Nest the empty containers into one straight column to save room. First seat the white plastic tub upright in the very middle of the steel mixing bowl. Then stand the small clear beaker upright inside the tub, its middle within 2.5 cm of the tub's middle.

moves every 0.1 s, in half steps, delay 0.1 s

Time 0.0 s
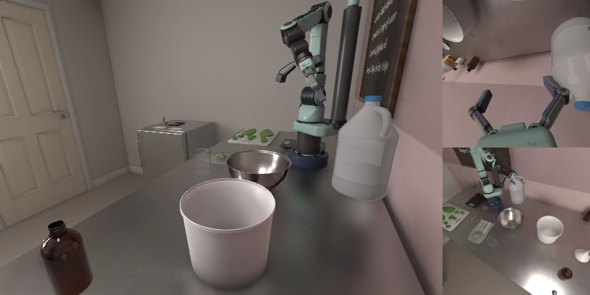C517 R566512389520580444556537574092e592445463

hold
R487504495499496506500
R466510487498490515500
R436518474497484528500
R412526465497476537492
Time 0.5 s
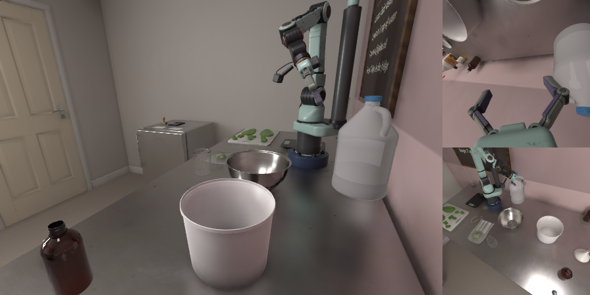C517 R560514387516581444549542576092e589445461

R395530457496472546500
R387532455498470550489
R386534454500468551500
R384534453502468552489
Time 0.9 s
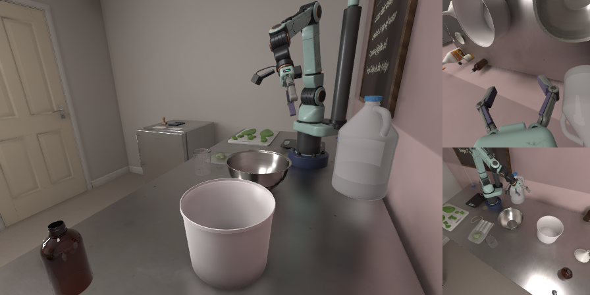C517 R540520379503584445519553582075e576448453

R384534453505468551500
R384534453506468552490
R384534453509468552500
R383534455510468550489
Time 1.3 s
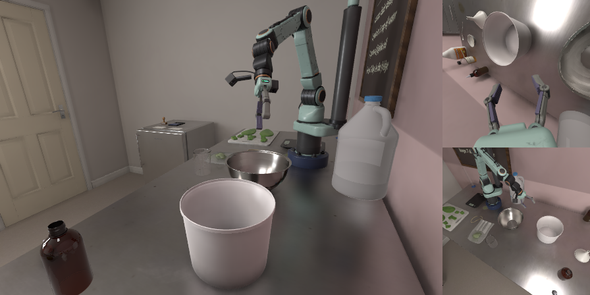C517 R519526370487584447485551585058e565455443

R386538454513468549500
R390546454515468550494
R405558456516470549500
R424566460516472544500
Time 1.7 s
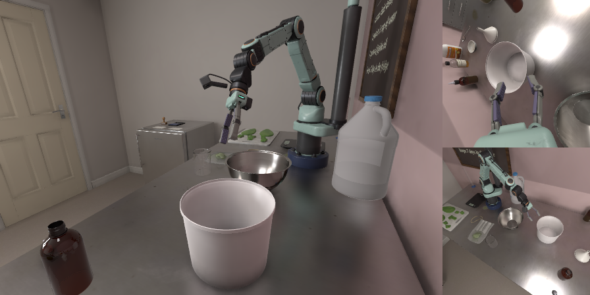C517 R499534362472582451454534582045e556466432

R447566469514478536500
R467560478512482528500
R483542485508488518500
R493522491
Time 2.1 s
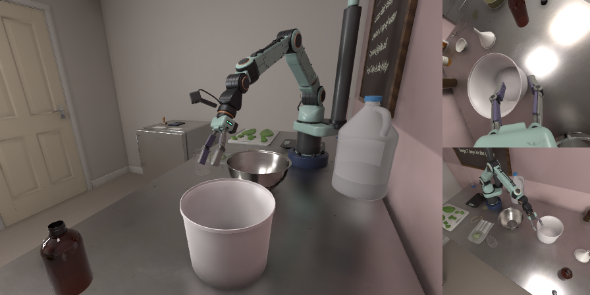C517 R491545357463580453439517578045e553475424

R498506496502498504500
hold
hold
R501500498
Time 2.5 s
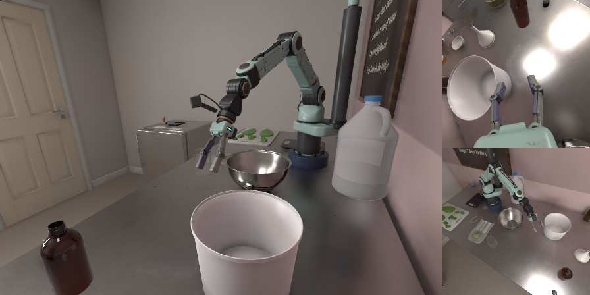C517 R491546357462580453438515577045e553475423

R504502481500496500500
R509504461500490500500
R516504442497484501500
R518504434497482501500
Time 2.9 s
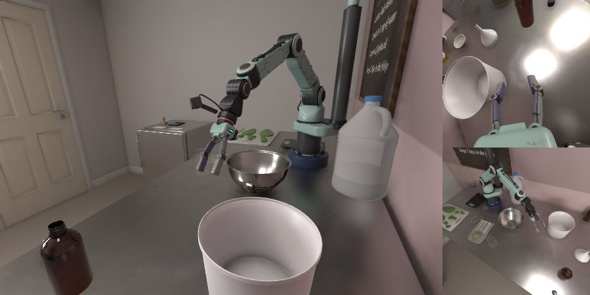C517 R492547351464580451434516574045e553478421

R516504437499482502500
R512504449500486500500
R507502469
R504502486
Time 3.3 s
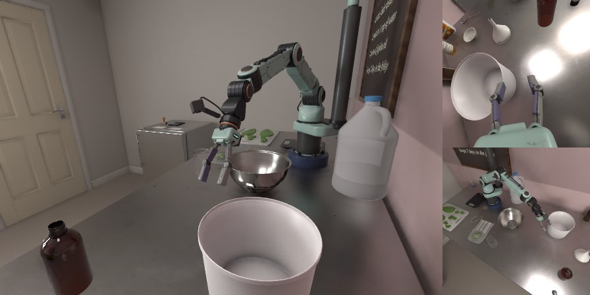C517 R495547341469579448428516568045e552485417

hold
hold
hold
R510500476
R518504450
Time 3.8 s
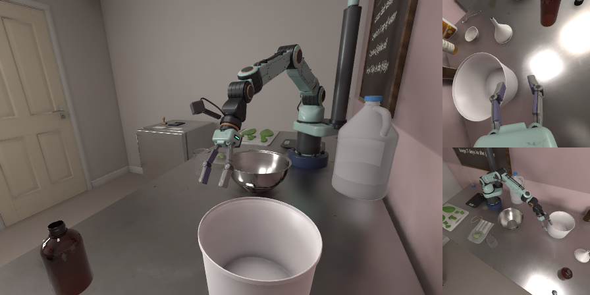C517 R495547341469579448428516567045e552485416

R517528440
R505552447
R496562463
R495552476
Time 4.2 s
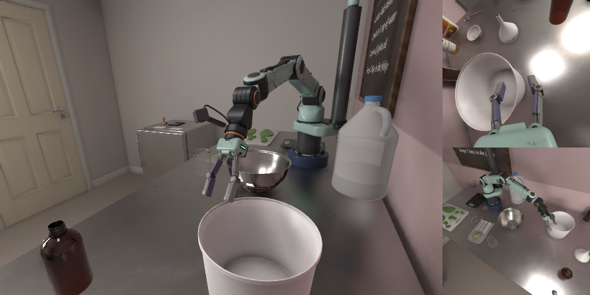C517 R497552332469579448428516567045e552495411

R495532488
R498514496
hold
R500500500500500500460
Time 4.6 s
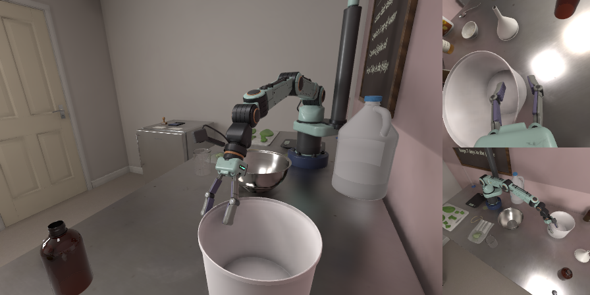C517 R497559329469579448428516567045e551505409

R500500500500500500460
R500500500500500500460
hold
R500500500500500500468
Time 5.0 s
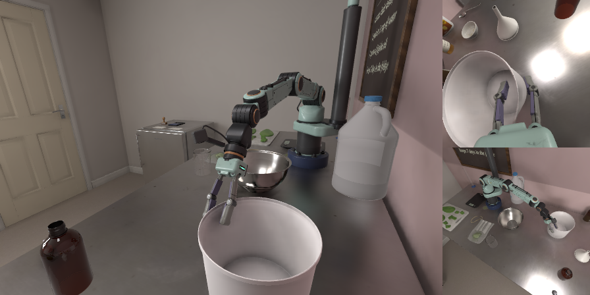C517 R497559329469579448428516567014e551505409

hold
hold
hold
hold
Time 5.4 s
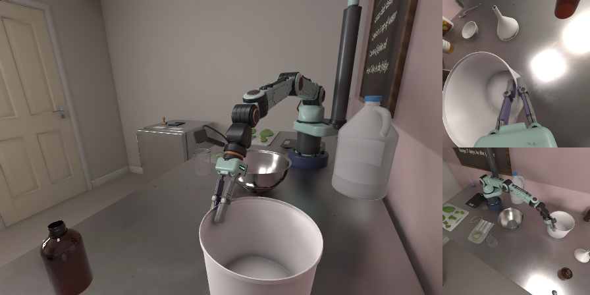C517 R497559329469579448428516567004e551505409

hold
R500478500
R500454504
R504426521
R508414542500504500500
R513410565498506499500
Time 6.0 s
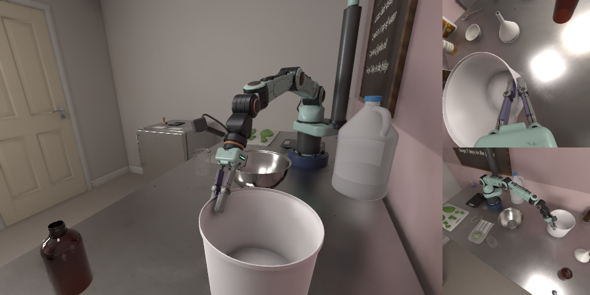C517 R497552330469579448428516567004e552499410

R517416582498506499500
R517424593498506499500
R518432599501506498500
R520442604501508498500e541410568
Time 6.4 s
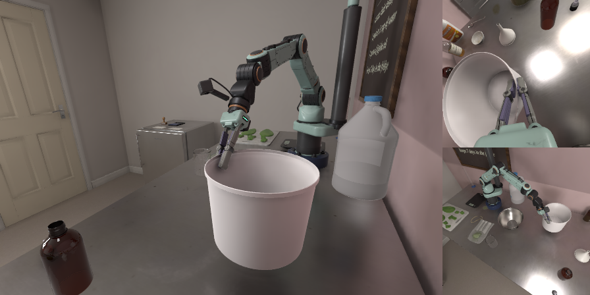C517 R500535346467579448431517570004e558471423

R521452610501508498500e545418570
R521464614498508499500e544428572
R522474617498506499500
R522486620498506499500
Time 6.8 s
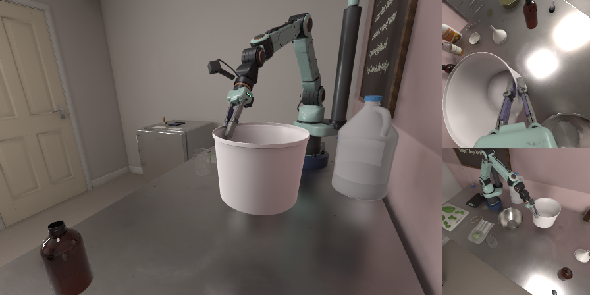C517 R504526366465579450434517573004e566457437

R522494620499506497500
R522498620501508498500
R522500620501508498500
R522500620500508500500
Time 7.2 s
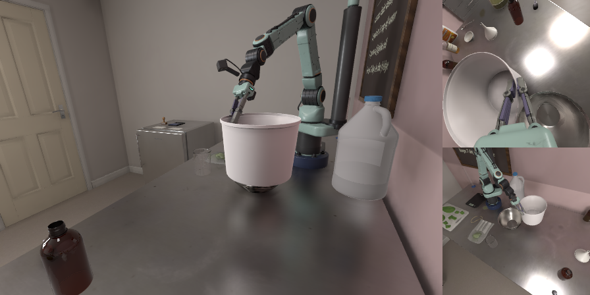C517 R508525388463579451437518576004e574450449

R522500620498506499500
R522502620499506497500
R521502619499506497500
R519506611501506498500
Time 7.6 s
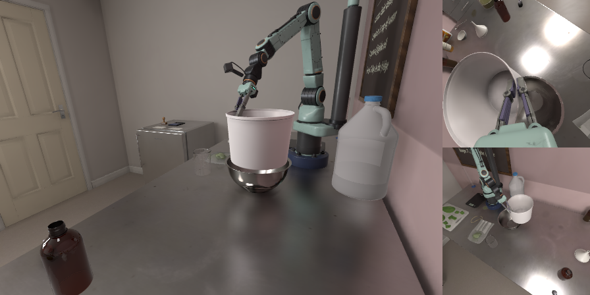C517 R513525410462579452440519578004e582446460

R517512598500504500500
R513524573
R509532547
R505526524
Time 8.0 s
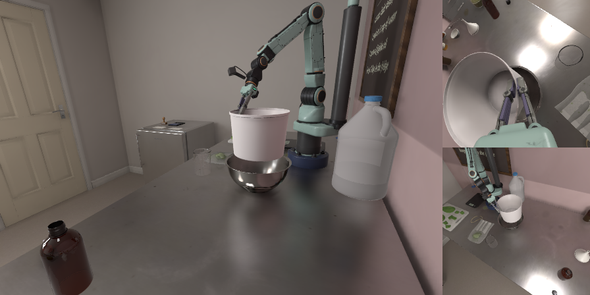C517 R516528426461579453442519579004e584445464

R503512511
hold
hold
hold
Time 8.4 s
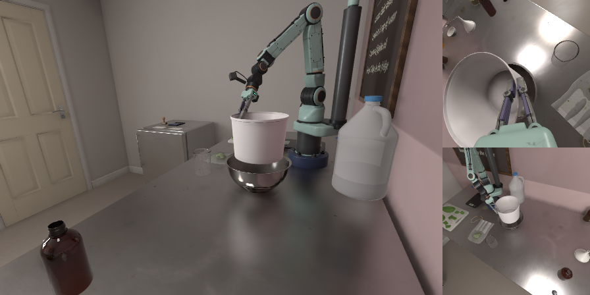C517 R516530429461579453442518579004e584445464

R497526501
R496552500
R496570500502500501500
R496570500
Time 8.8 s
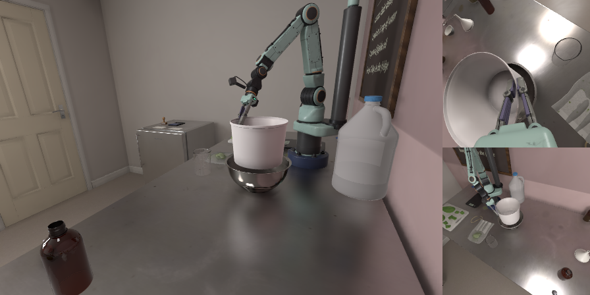C517 R516536428461579453442518579004e580446462

R497562501
R499550502
R500536500
R502526501
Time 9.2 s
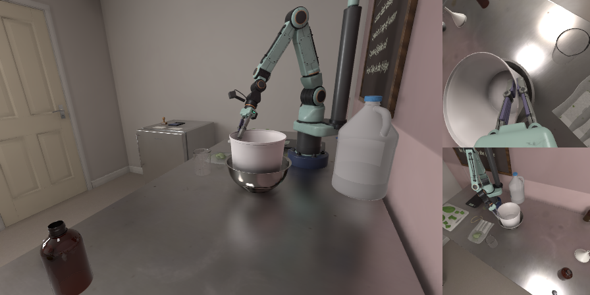C517 R515548429460579453442517579004e567450457

R500514500
R500506500
hold
hold
R500500500500500500539
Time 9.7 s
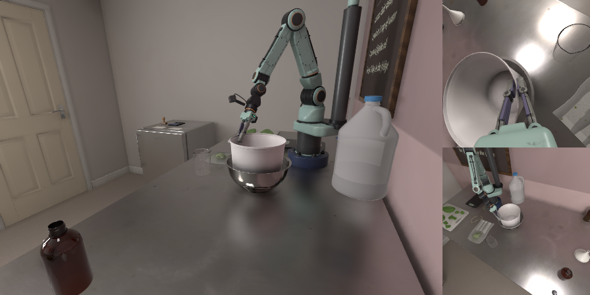C517 R515550428460579453442517579004e566451456

hold
hold
hold
hold
hold
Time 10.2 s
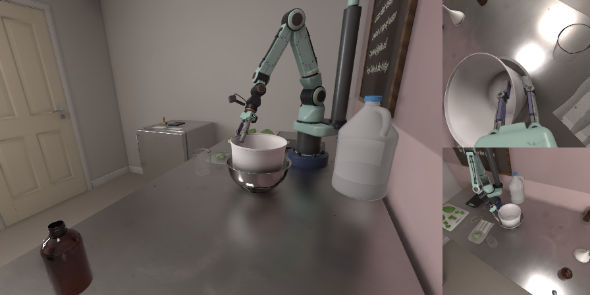C517 R515550428460579453442517579042e566451456

hold
hold
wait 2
R504474505
R503446511502502501511
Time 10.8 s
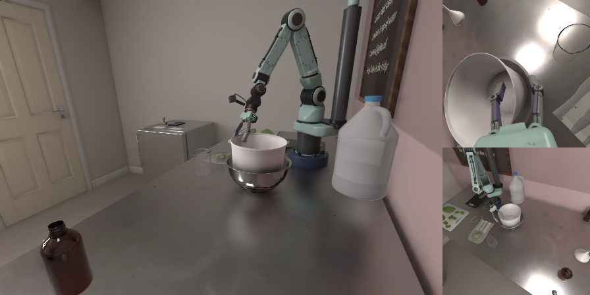C517 R515549429460579453442518579045e567451456

R486428524504510500500
R461436535509520501530
R432470546512526503500
R409510549514528504539
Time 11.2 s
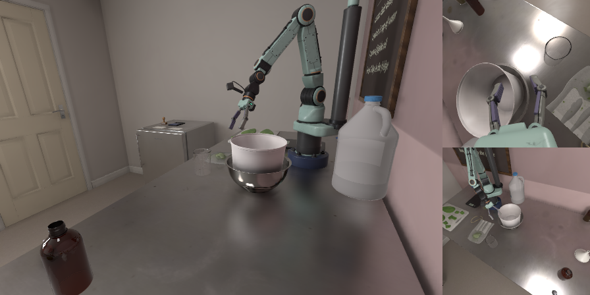C517 R511538433456580460448514584061e576447460

R396538550514530504500
R396550548512530503500
R404558541512528503500
R418564533512524503500e420552458
